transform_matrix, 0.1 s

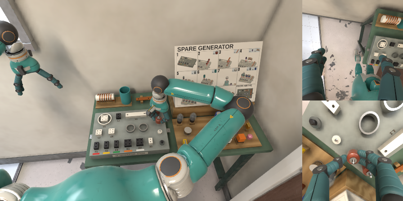R 419 -259 893, 1 0 -100, 75 66 0, 23, tips 0 -21 145, 12 19 146, -12 20 146. L 507 216 1110, 0 0 -100, 0 -100 0, 126, tips 0 75 145, 12 -74 147, -12 -74 147. Base. Camera -87 -134 1621, 65 -11 -75, -18 -98 -1
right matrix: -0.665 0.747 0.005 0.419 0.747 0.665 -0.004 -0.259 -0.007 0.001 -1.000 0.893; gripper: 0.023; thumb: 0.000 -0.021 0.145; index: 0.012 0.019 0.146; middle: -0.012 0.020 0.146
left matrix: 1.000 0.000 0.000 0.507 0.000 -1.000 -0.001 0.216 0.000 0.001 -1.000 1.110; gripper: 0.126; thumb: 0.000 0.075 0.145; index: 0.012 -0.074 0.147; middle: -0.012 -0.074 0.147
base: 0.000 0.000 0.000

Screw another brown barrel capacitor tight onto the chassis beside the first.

right matrix: -0.311 0.950 0.003 0.418 0.950 0.311 -0.006 -0.258 -0.007 0.001 -1.000 0.893; gripper: 0.007; thumb: 0.000 0.001 0.136; index: 0.012 0.002 0.140; middle: -0.012 0.002 0.140
